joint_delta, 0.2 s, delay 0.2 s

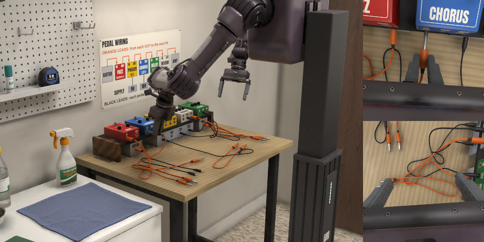R joints 37 56 -46 83 -82 2 2, 441 -271 185, -10 46 -88, 98 21 0, 110. L joints 29 29 -47 81 -54 -55 96, 525 145 98, 30 0 -95, 1 -100 0, 13. Torso joints 914. Base. Camera -833 1639 741, 61 -74 -28, -77 -64 1

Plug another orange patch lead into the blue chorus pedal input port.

R500499500499500500500500 L525481501456504510478487
